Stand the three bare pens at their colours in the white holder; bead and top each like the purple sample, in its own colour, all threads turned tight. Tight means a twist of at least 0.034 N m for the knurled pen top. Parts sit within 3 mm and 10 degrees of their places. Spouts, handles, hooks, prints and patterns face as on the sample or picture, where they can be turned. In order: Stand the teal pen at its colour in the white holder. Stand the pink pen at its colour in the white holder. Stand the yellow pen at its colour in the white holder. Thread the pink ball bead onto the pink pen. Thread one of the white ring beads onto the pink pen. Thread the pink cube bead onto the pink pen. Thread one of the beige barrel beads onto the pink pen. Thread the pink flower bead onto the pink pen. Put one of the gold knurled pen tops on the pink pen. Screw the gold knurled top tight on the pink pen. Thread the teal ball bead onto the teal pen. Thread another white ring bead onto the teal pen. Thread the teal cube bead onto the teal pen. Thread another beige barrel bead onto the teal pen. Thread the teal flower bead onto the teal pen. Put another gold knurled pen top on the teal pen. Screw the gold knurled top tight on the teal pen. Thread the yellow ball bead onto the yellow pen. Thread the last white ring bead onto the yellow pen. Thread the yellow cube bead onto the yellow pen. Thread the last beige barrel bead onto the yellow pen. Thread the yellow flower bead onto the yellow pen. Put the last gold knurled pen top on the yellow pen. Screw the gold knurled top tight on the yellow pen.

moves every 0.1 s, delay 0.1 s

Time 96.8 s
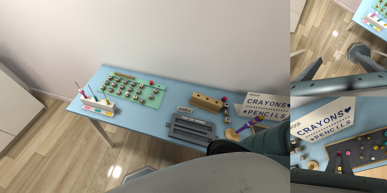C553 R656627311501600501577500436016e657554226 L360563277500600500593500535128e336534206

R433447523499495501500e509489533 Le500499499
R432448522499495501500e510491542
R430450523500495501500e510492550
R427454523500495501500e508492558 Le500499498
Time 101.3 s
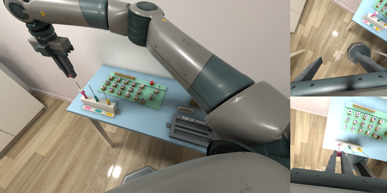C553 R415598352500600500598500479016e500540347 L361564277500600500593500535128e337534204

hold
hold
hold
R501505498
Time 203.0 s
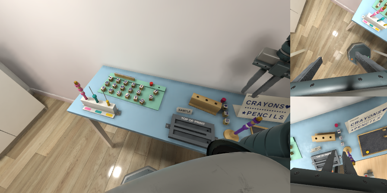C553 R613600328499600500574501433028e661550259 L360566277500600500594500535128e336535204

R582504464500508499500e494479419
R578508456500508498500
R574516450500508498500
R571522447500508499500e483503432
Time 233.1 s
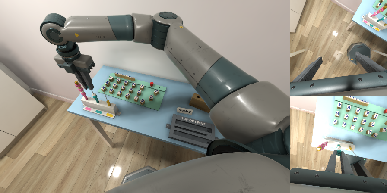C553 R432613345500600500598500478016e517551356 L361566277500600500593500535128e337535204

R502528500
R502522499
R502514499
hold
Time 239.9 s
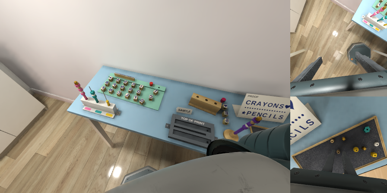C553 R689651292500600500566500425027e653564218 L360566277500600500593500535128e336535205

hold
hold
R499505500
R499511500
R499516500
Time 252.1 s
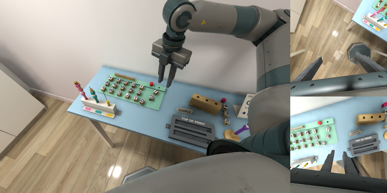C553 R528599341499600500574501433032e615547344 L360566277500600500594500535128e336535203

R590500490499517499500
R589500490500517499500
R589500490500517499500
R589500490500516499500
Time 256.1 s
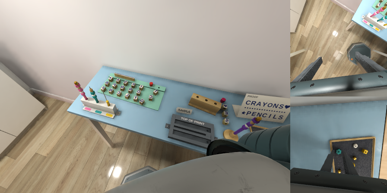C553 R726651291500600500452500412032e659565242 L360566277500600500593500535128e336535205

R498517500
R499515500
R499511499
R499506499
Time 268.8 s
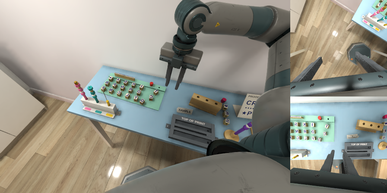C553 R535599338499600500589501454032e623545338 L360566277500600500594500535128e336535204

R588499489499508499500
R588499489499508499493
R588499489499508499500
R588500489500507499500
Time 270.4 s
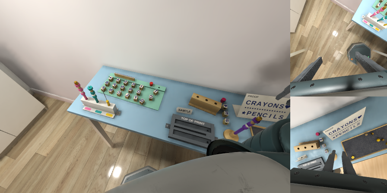C553 R644603321499600500570501428025e660546239 L360566277500600500593500535128e336535205

R572541473500507499500
R570546473500507499500
R568550473500507498500e496515486 Le500500500
R566551473500507498500e497518491 Le500500500
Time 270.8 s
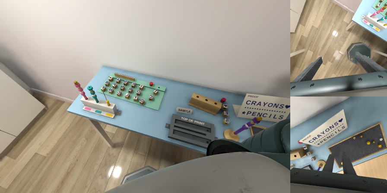C553 R671618312498600500563501422025e657550228 L360566277500600500594500535128e336535205

R565553474500506498500e499522498
R564553475500505499500
R557553478500504499500
R547550482
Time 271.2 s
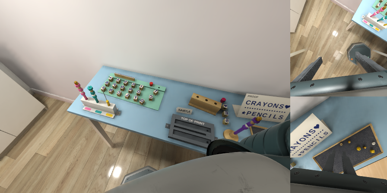C553 R692635303499600500558500418025e657557228 L360566277500600500593500535128e336535205

R531542488e501519510
R517532494
R506519499
hold
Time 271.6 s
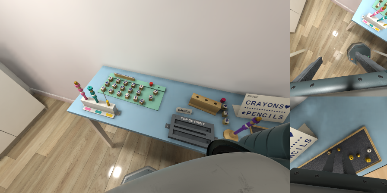C553 R702649299499600500556500417025e657562230 L360566277500600500593500535128e336535205

hold
hold
hold
hold
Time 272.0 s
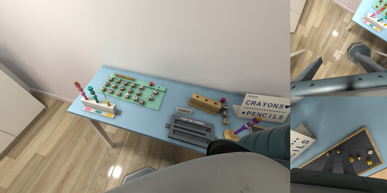C553 R702650299500600500556500417025e657562230 L360566277500600500593500535128e336535205

hold
hold
R498499500
hold
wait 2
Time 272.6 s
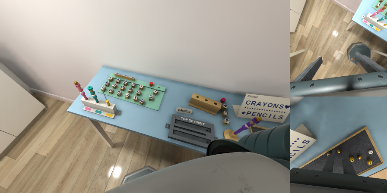C553 R702650299500600500556500417025e657562230 L360566277500600500593500535128e336535205

hold
R500506498
R500512498
R500517498
R500517499
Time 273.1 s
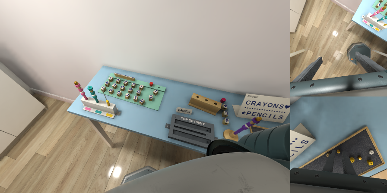C553 R702653299500600500556500417025e657564231 L360566277500600500594500535128e336535205

R500515499
R500511499
R500506499
hold
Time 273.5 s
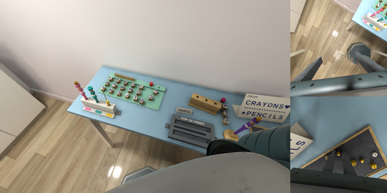C553 R702658299500600500556500417025e657565232 L360566277500600500593500535128e336535205

hold
hold
R499499499500500500486
hold
hold
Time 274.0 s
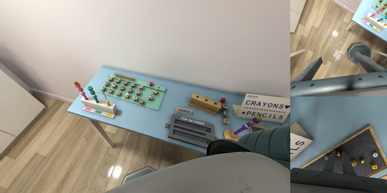C553 R702658299500600500556500417014e657565232 L360566277500600500593500535128e336535205

R500500499501500500495
hold
hold
hold
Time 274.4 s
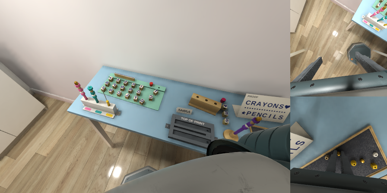C553 R702658299500600500556500417014e657565231 L360566277500600500593500535128e336535205

hold
R500489499e500497497
R498477499e500491494
R489459502e499485489
R477446506e499477487
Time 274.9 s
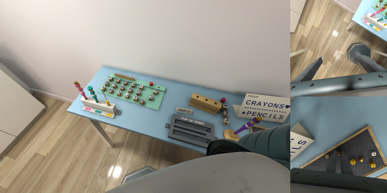C553 R701652299500600500556500417014e657563229 L360566277500600500593500535128e335535205

R460440512e498473485
R446440516e498473487
R436441519499501500500e499476492
R432443520e500479497
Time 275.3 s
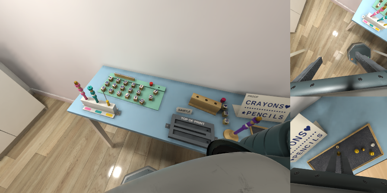C553 R686633304501600500556500417014e656554225 L360566277500600500593500535128e336535205

R431445520e501482502 Le500501500
R430445520500501502500e502483508
R428448521e504485514 Le500499499
R426450521e505486521
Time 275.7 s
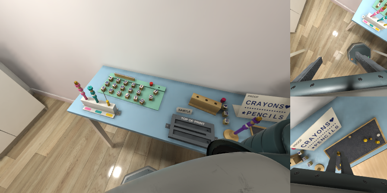C553 R663615311501600500555500416014e657549226 L360566277500600500593500535128e336535205

R423456522500501501500e507489529 Le500501500
R420462522e508491538
R417469523500501501500e509493547
R415477522e509496554
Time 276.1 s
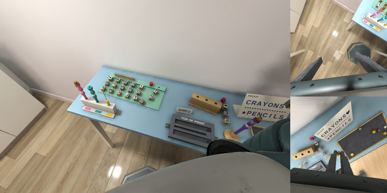C553 R641602317501600500554500416014e659545233 L360566277500600500593500535128e336535205

R413484521500501501500e507498565
R412490520e504499574
R410495517e501502581
R410498514500501502500e493505590
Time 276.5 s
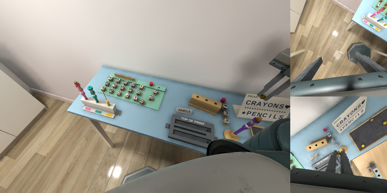C553 R610597325502600500553499415014e661544260 L360566277500600500593500535128e336535205

R409499512500501502500
R409500511
R408500511500501501500
R408500511
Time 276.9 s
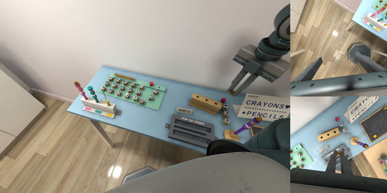C553 R580597329501600500552500415014e655547293 L360566277500600500593500535128e336535205

R408500511500501501500e438514616
R409499510e427510608
R409499510500501501500e419507598
R410499509500501501500e412504587
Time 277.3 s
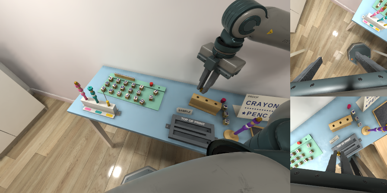C553 R551598332501600500552500414014e632551329 L360567277500600500593500535128e336535204

R410499510500502501500e409499575
R410499510e408490562 Le500502502
R410499511e408489552
R411499511e409488541
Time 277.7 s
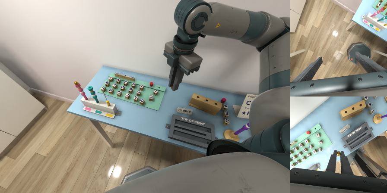C553 R521597336501600500550499413014e602549352 L360566277500600500593500535128e336535204

R411499510501501501500e412480532
R411499511e412481524
R411498512e415485518
R411499512500501502500
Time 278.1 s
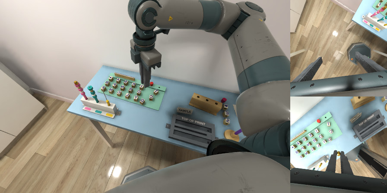C553 R492597339501600500549499413014e572543361 L360566277500600500593500535128e337535204

R412500512
R412500512
R412500513501501501500
R413500512
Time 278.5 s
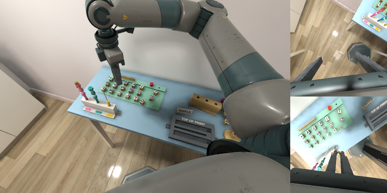C553 R466598343501600499549499413014e551543362 L360567277500600500593500536128e337535203

R418501510
R427503508501501502500
R445506505501501502500
R464508504
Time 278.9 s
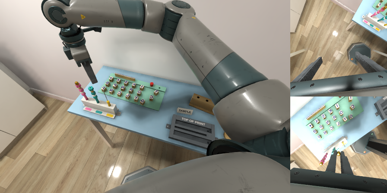C553 R437599345501600499547499412014e521542357 L361567277500600500593500536128e337535204

R482507503
hold
hold
hold
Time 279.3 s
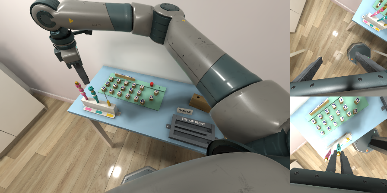C553 R432601346500600500547500412014e516544355 L361567277500600500594500535128e337535204

hold
hold
hold
R503499499
hold
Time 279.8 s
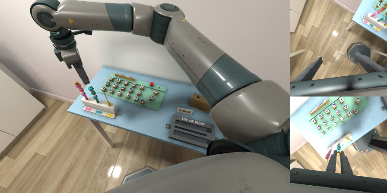C553 R432601346500600500547500412014e517544355 L361567277500600500593500535128e337535204

hold
hold
hold
R502507500
R503515499
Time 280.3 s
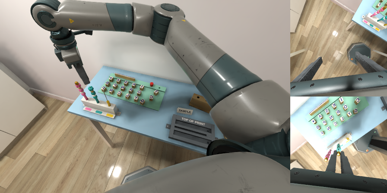C553 R432601346500600500547500412014e517544356 L361567277500600500594500535128e337535204

R503519499
R503518499
R502514499
R502511499
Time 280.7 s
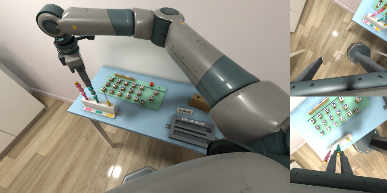C553 R433607346500600500547500412014e517548356 L361567277500600500593500535128e337535204

hold
hold
hold
hold
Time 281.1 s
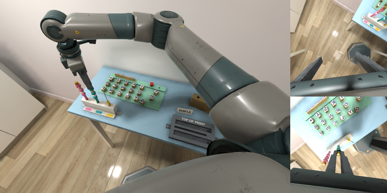C553 R433609346500600500547500412014e518549356 L361567277500600500593500535128e337535204

R501500500500509500500
R501500500500524500500
R501500499500539500500
R502500499500547500500
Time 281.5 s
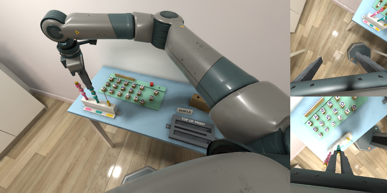C553 R433609346500600500528500404014e517549356 L361567277500600500593500535128e337535204

R502500499500550500500
R502500500500551500500
R501500500500552500500
R501500500500552500500
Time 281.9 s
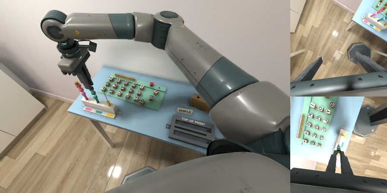C553 R433609346500600499471499404014e518549356 L361567277500600500593500535128e337535204

R501500499501552499500
R501500499501551499500
R502500499501551500500
R502500500500551500500
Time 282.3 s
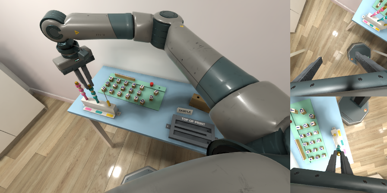C553 R432609346500600500428500431014e517548356 L361567277500600500593500535128e337535204

R502500500500551500500
R502500500500552500500
R501500500500552500500
R501499499500552499500
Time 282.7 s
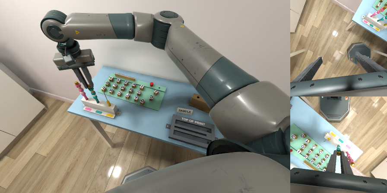C553 R432609346499600500401499490014e517548356 L361567277500600500593500535128e337535204

R501500499500551499500
R501500499500551499500
R502500500500551500500
R502500500500551500500
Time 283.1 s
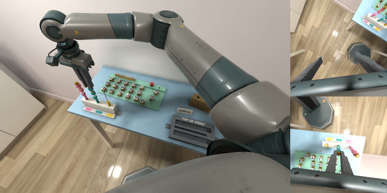C553 R432609346500600500411500546014e517548356 L361567277500600500593500535128e337535204

R502499500500551500500
R502499499500540500500
R501499499500524500500
hold
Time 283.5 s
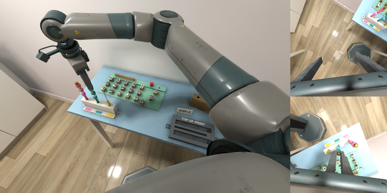C553 R432609346500600500442500582014e517548356 L361567277500600500593500535128e337535204

hold
hold
hold
R502499499500478500510
R502499499500456500500
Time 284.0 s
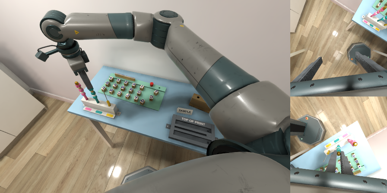C553 R432609346500600500444500583014e517548356 L361567277500600500593500535128e337535204

R502499499500439500500
R502499499500433500500
R502499499500431500500
R502499499500430500500
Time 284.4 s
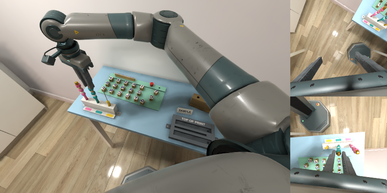C553 R432609346500600500405500531024e517548356 L361567277500600500593500535128e337535204

R502499500500430501500
R501499500500430501500
R501499500500430501500
R501499499500430500500
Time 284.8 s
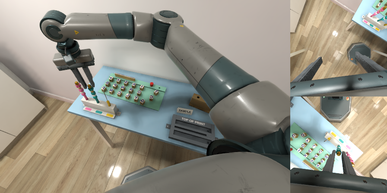C553 R433609346500600500407500463024e517548356 L361567277500600500593500535128e337535204

R502499499500430500500
R502499499500430500500
R502499499500430501500
R502499499500430501500
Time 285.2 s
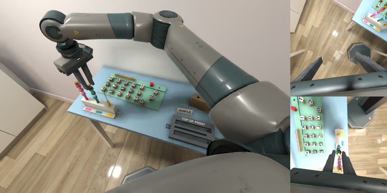C553 R432609346500600500461500408024e517548356 L361567277500600500593500535128e337535204

R502499499500430500500
R501499499500430500500
R501499499500430500500
R501499499500431500500
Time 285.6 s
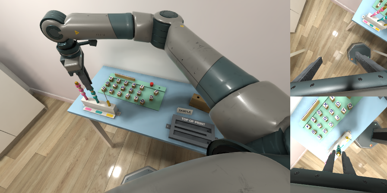C553 R432609346500600500547500412024e517548356 L361567277500600500593500535128e337535204

R502499499500431500500
R502499499500430500500
R502499499500430500500
R502499499500430500500
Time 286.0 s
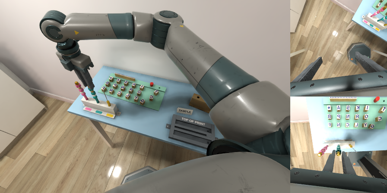C553 R432609346500600500596500472024e517548356 L361567277500600500593500535128e337535204

R501499500500430500500
R501499500500430500500
R501499499500430500500
R502499499500430500500
